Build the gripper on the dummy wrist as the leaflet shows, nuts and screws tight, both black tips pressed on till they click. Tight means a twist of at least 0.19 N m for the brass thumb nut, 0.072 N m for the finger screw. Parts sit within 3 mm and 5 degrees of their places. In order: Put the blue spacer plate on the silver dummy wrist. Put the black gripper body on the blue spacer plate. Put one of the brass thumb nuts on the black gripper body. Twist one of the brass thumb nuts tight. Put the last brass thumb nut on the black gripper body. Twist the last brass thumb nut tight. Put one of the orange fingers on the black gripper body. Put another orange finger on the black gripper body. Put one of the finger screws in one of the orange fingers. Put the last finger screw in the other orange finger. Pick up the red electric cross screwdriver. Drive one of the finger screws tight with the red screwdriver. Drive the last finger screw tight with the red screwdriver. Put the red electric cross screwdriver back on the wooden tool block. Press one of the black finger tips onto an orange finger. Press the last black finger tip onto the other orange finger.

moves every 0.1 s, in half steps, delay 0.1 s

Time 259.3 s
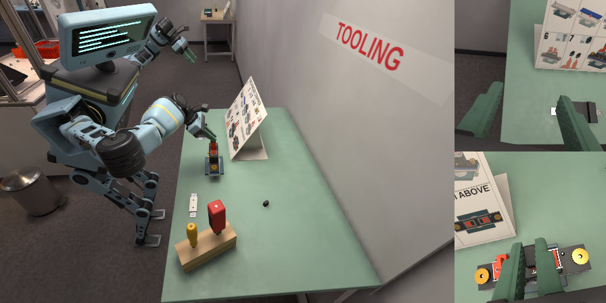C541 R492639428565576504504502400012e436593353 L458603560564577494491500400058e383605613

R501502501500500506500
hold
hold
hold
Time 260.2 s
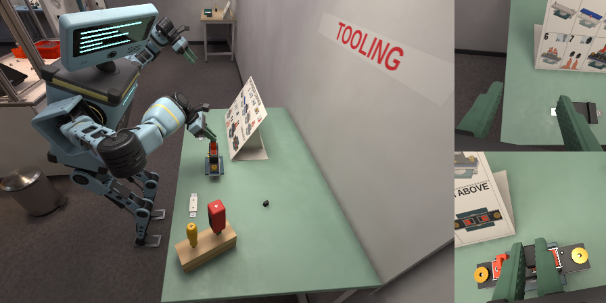C541 R492639428563577504504501400012e436593353 L459603560564577494491500400058e383605613

hold
hold
R500500500500500500500
hold
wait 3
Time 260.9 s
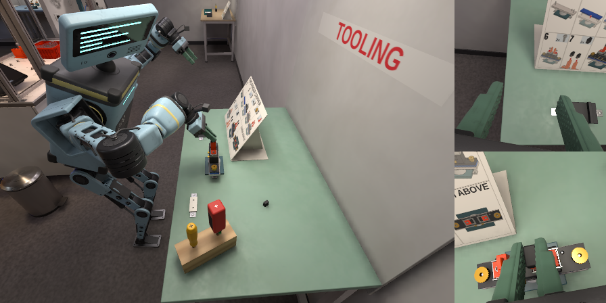C541 R492639428563577504504501400012e436593353 L459603560564577494491500400058e383605613

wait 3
R500500500500500500510
R500500500500500500506
hold
hold
R500494500
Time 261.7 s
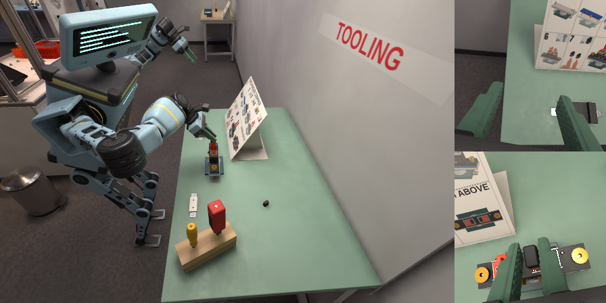C541 R492639428564577504504501400018e436593353 L459604560564577494491500400058e383605613

R501470499500500503500
R510450493500504503500
R536458471500516500500
R563480450499528499523
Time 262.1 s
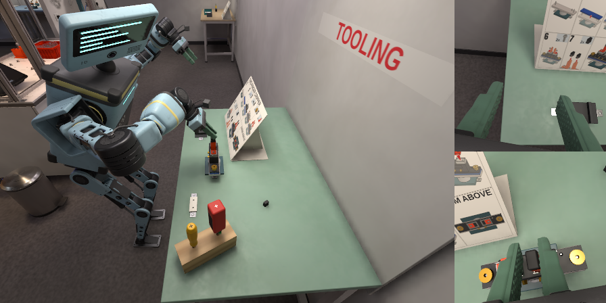C541 R493633427563578503503502400018e436590353 L459603560564577494491500400058e383605613

R576502438499534499500e510500513
R578520434499536496500e511506512
R576532432499538496500
R573540432497538497500
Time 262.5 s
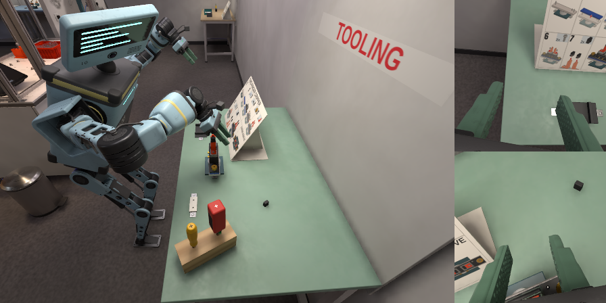C541 R508632415563577488479501402041e437591355 L459604560564577494491500400058e383605612

R569548433497536497500
R566554433497536497500
R562560435497536497500
R559562437497536497500
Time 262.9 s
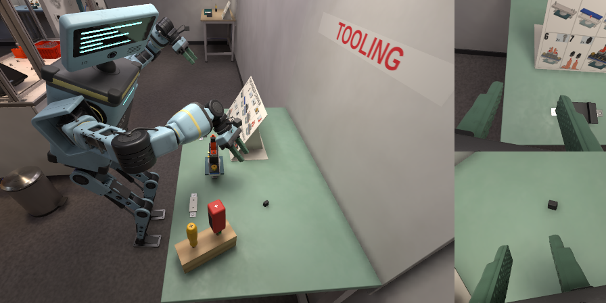C541 R524642400557576469453500412041e442596360 L459604560564577494491500400058e383605612

R555564439497536497500e528532540
R549564442497536497500e529534547
R542562446499534499500e526536550
R538558453499532499500
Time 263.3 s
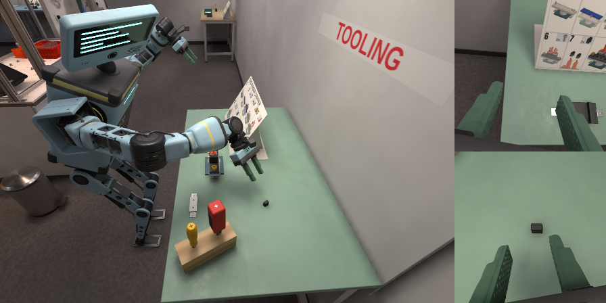C541 R536656386547575453430499428041e448604369 L459604560564577494491500400058e383605612

R528550462499524499500 L500502500
R517536475499516499500
R510516487499508499500
hold
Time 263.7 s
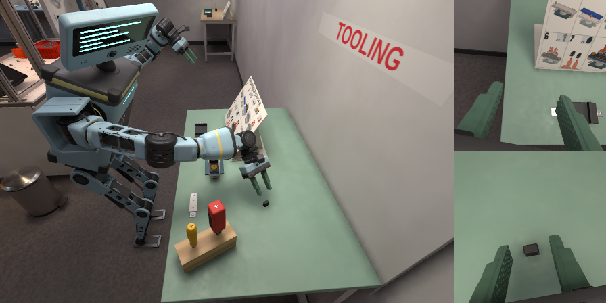C541 R542666377538574444418499443041e452611379 L459604560564577494491500400058e382605613

hold
R500504500
R509520495500500497500
R516540488
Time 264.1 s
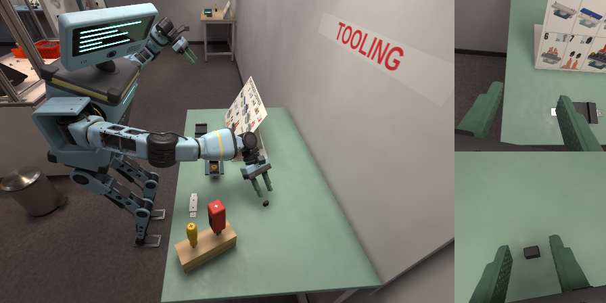C541 R543667377538574444418499443041e453611380 L459604560564577494491500400058e382605613

R514548489
R510544493
R506540497
R501534499
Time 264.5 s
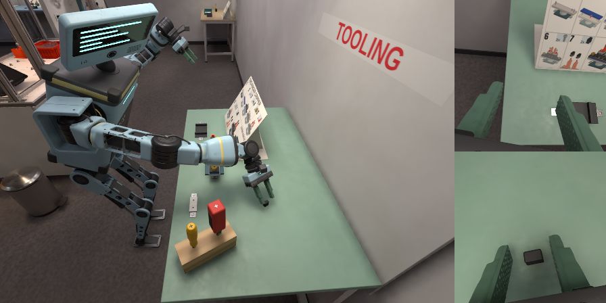C541 R546677375539573444417500444041e454619385 L459604560564577494491500400058e382605613

R500520500
hold
hold
R500500500500502500460
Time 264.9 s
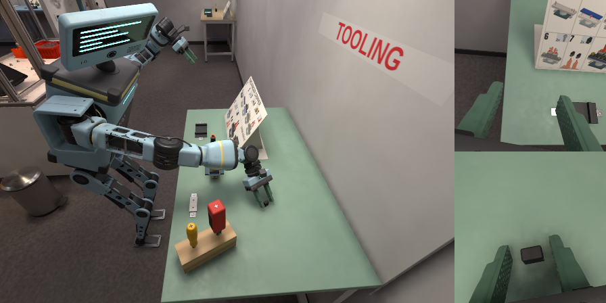C541 R546681375539573444418500443041e453620386 L459604560564577494491500400058e382605613

hold
hold
hold
hold
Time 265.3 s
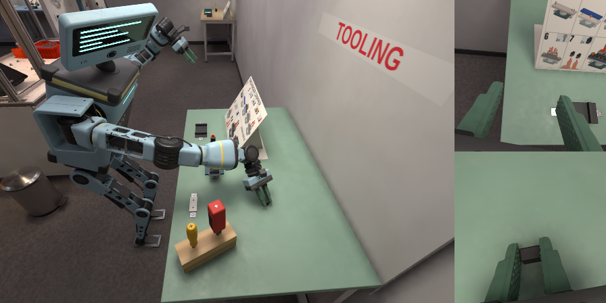C541 R546681375538573443417500444021e454621387 L459604560564577494491500400058e382605613

hold
R500476500500498500500
R500450503500496500500
R496444507500486500500
R491452514500476500500
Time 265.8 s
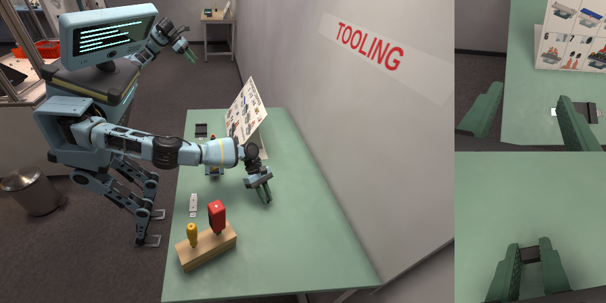C541 R546675375539573444418500443020e453617384 L459604560564577494491500400058e382605613

R487456518500470500500
R485458522500464500500
R485462522500462500500
R484462524500464500500
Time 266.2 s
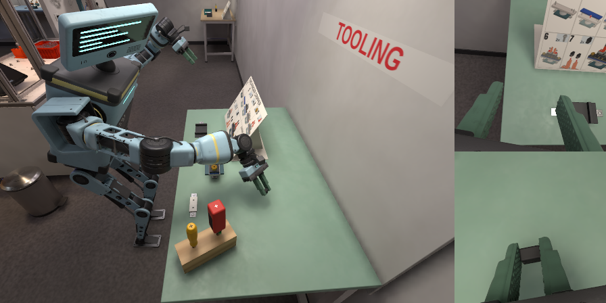C541 R543665379551573454433500426020e449610370 L459604560564577494491500400058e382605613

R483462525501464501500
R483464528501462501500e471474456
R480466528500462500500e472476460
R477468528500464500500e472484463
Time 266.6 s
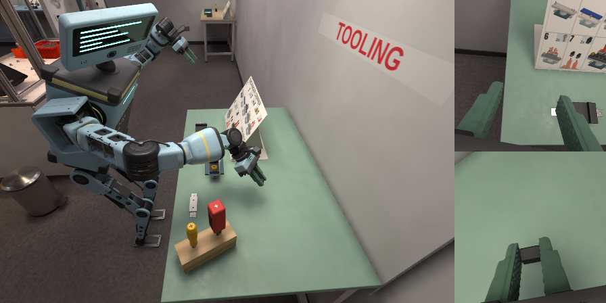C541 R539656386563573472460500409020e442603357 L459604560564577494491500400058e383605613

R477468531501464501500e472486466
R477472531501462501500e472486468
R474470531500462500500
R474468531501464499500
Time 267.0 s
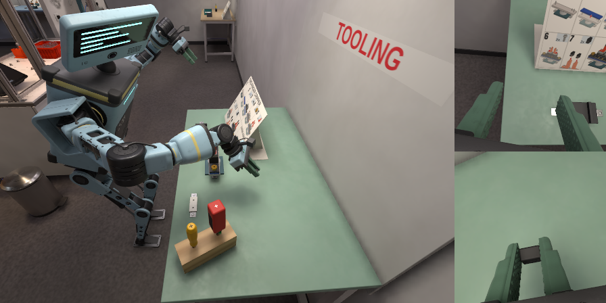C541 R534651391567573488483500401020e437601352 L459604560564577494491500400058e383605612

R473476532500464500500
R473474532500462500500
R470476532501462501500
R470476532501462501500
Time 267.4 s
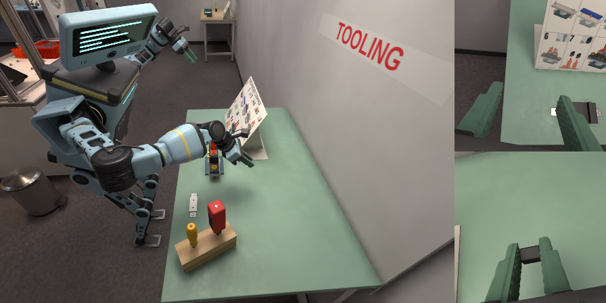C541 R527643399568573510515500401020e430599345 L459604560564577494491500400058e382605613

R470478532500462500500
R470480532500464500500
R468482533500464500500
R467482532500462500500e489494491
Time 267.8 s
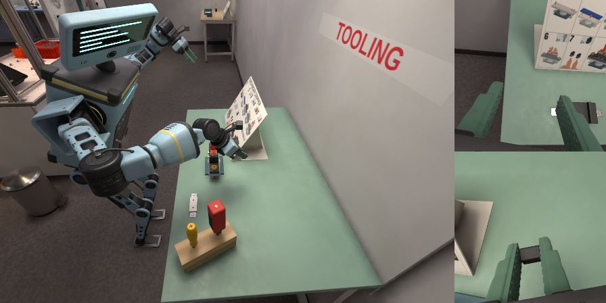C541 R520639407562573529542500409020e427599342 L459604560564577494491500400058e382605613

R467484532501462501500
R467484532500462503500
R465486530499462501500
R465488530500464500500
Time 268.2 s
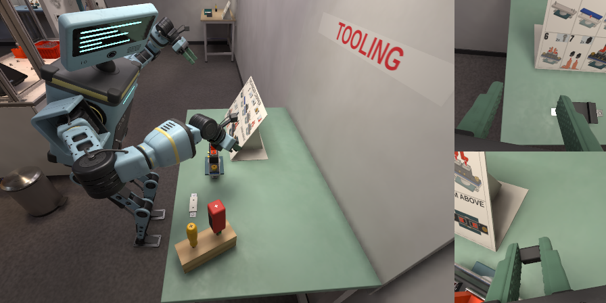C541 R513635414551573545566500425020e425598341 L459604560564577494491500400058e382605613

R467490529500464500500
R466492528500462500500
R466492528500462500500
R467494526500462500500
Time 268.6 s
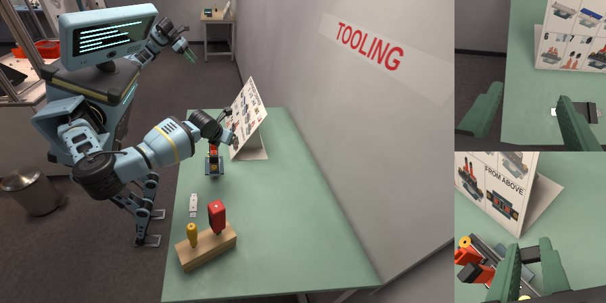C541 R505633420537573558585499447020e426600341 L459604560564577494491500400058e383605613

R468494525501462501500
R467496523501462501500
R467498523500462500500e514500512
R467500523500464500500
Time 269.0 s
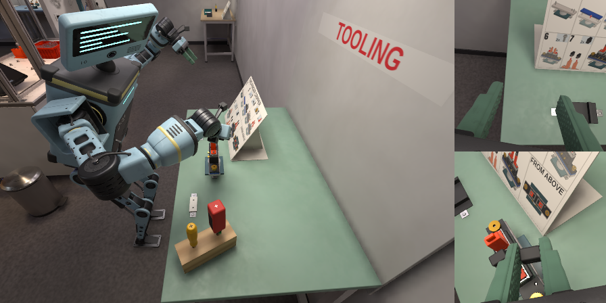C541 R497631425519573566596500473020e428601343 L459604560564577494491500400058e383605613

R468500522500466500500
R471500519500468500500
R479502512500474500500
R484502510500480500500
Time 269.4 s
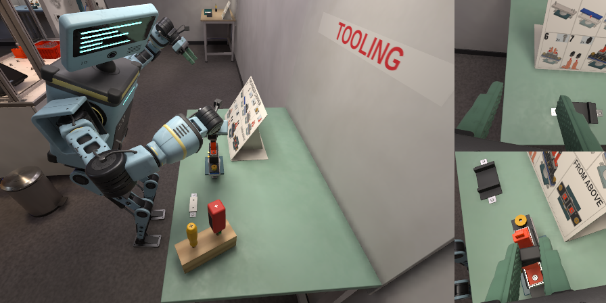C541 R491632430502573568600499498020e431602345 L459604560564577494491500400058e383605613

R491500505
R497500500499496501500
hold
R500500500500500500500
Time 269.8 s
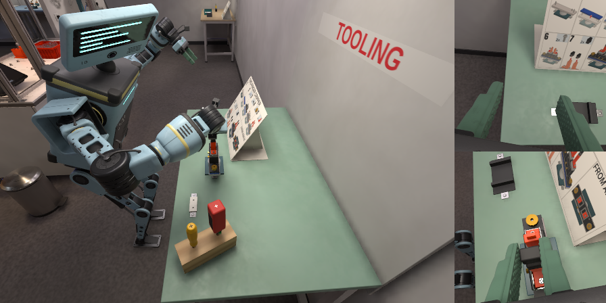C541 R489632431497573568600500505020e432603346 L459604560564577494491500400058e383605613

R500500506
R500504525
R498508544499500501500
R499516540
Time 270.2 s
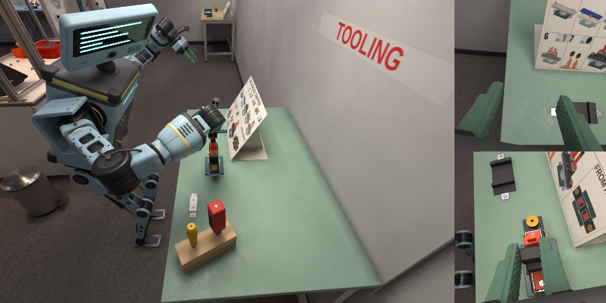C541 R489632433497573568600500505020e433603347 L459604560564577494491500400058e383605613

R501520524
R500516511
R499506504
hold
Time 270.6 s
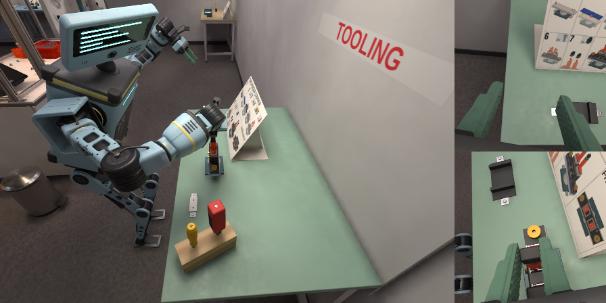C541 R489635439496574568600500505020e436604350 L459604560564577494491500400058e383605613

R500500500
hold
hold
R500500500501500501500
R500502500
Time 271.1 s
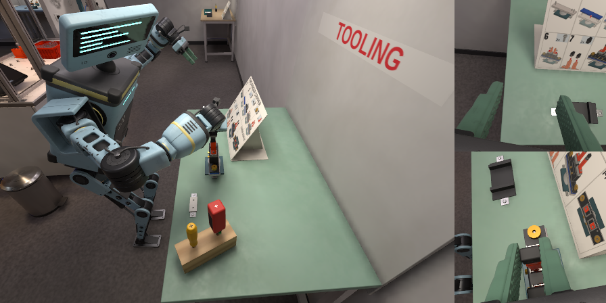C541 R489636439496573568600500505020e436604350 L459604560564577494491500400058e383605613

R499506499
R499508499499498501500
R500510500
R500514500
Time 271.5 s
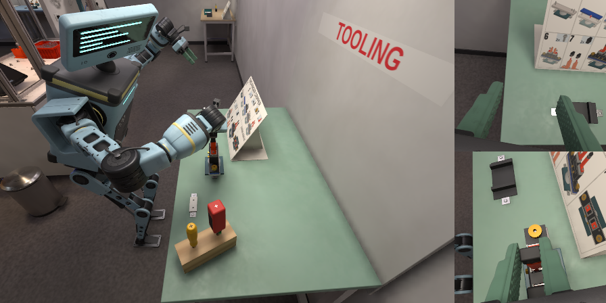C541 R489636439495573568600501506020e436604350 L459604560564577494491500400058e383605613

R500518500
R500500500
hold
hold
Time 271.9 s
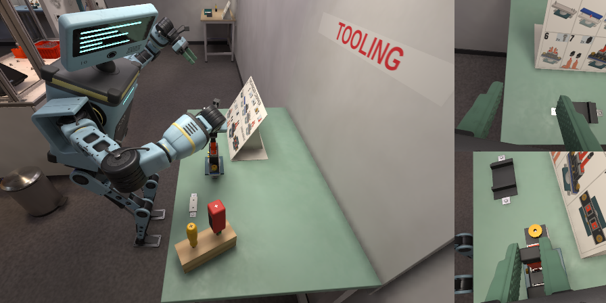C541 R489636439495573568600502506020e436604350 L459604560564577494491500400058e383605613

hold
hold
hold
R501502501
hold
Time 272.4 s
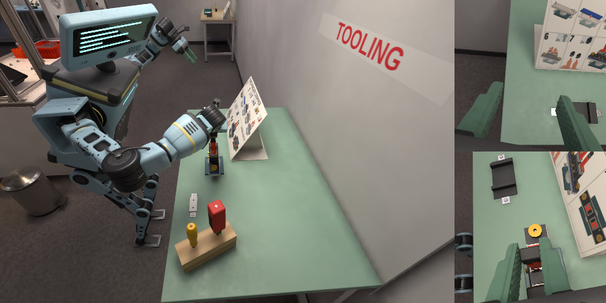C541 R489636439495574568600502506020e436604350 L459604560564577494491500400058e383605613

R501502501
R500502503
hold
R497502503
R496502501
hold
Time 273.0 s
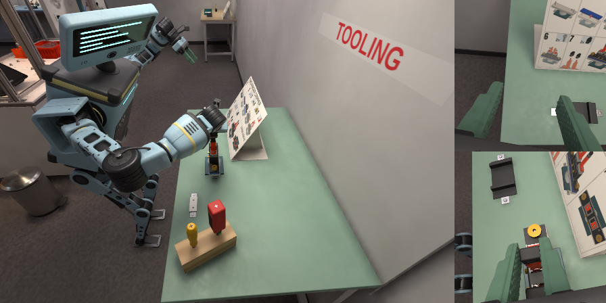C541 R489637439495574567600501506020e436604350 L459604560564577494491500400058e383605612

R497500500
R496500499
R497500497
hold
R500500497
hold
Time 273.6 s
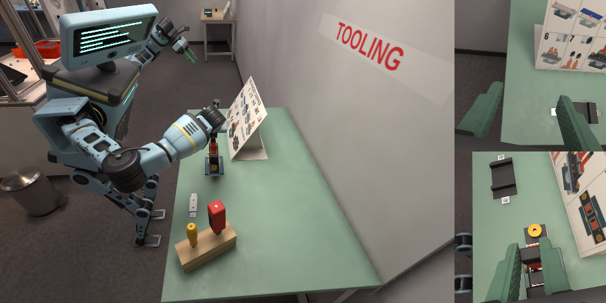C541 R489637439495573568600501506020e436605350 L459604560564577494491500400058e383605613

R501500499
R503500500
hold
R503500503
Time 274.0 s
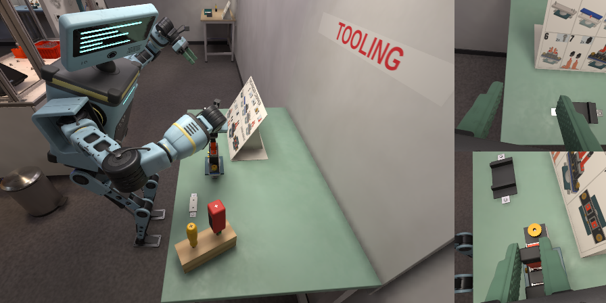C541 R489637439495573568600502506020e436605350 L459604560564577494491500400058e383605613

R500500503
R499500501
R497500500
hold
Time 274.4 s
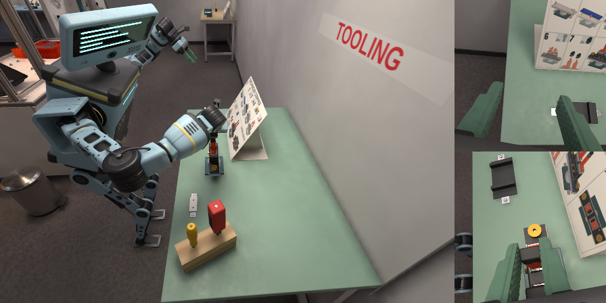C541 R489637439495574568600502506020e436605350 L459604560564577494491500400058e383605613

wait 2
R500502500
R499506499501502499500
R499508499
R500510500500500500500
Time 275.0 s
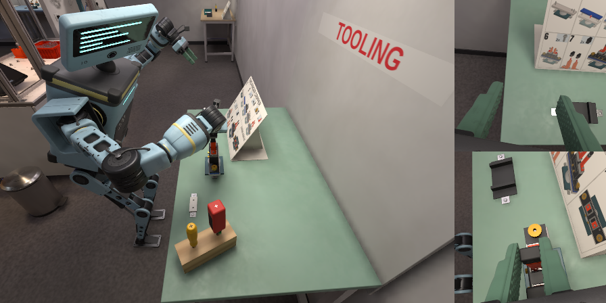C541 R489638439496573568600501505020e436605349 L459604560564577494491500400058e383605613

R499510501
R499510501
R499514499
R499518499
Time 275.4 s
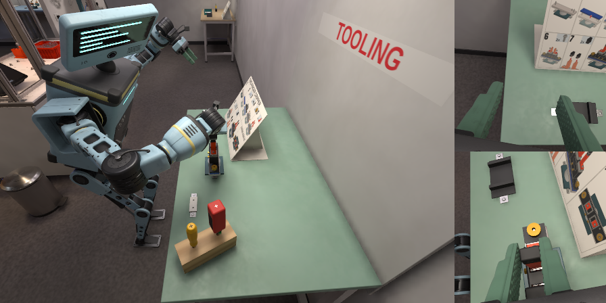C541 R489639439496573568600500505020e436606350 L459604560564577494491500400058e383605613

R500500500500500500500
R500500500499500501500
hold
hold
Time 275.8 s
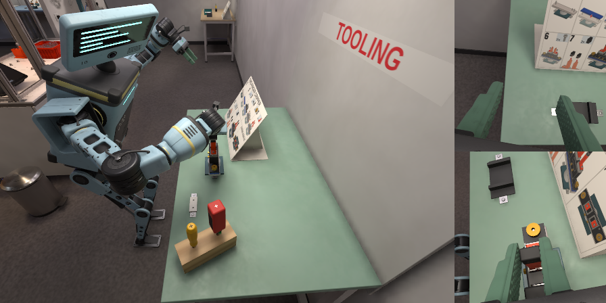C541 R489639439496573568600500505020e435606349 L459604560564577494491500400058e383605613

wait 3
R497502500499500501500
R497506500
R497512500
R497516500
R497520500
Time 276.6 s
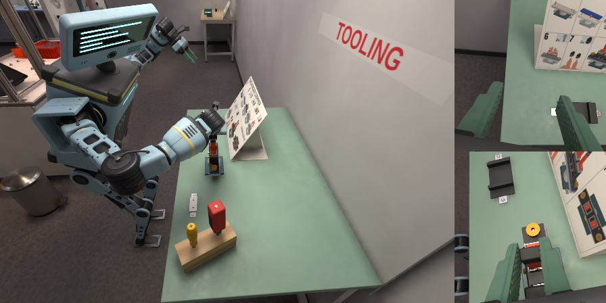C541 R489639439497573569600500505020e435606349 L459604560564577494491500400058e383605613

R497526500
R497530500
R497536500
R497540500
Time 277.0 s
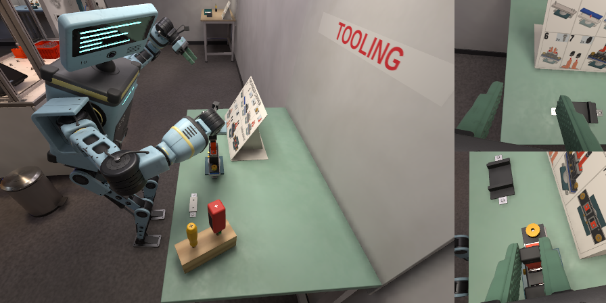C541 R489639439497572569600499505020e435607349 L458604560564577494491500400058e383605613

R503502500499500501500
R500502500
R500502500496500501500
hold
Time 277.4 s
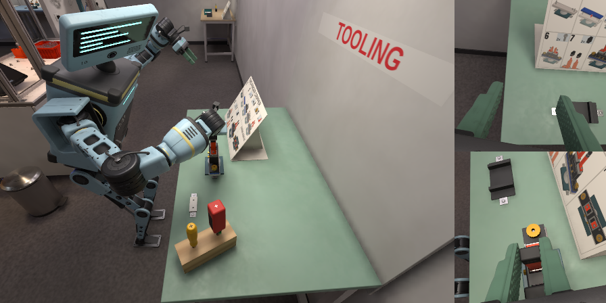C541 R489639439497572570600500505020e435607349 L459604560564577494491500400058e383605613

hold
hold
R497500500497500503500
R497498500
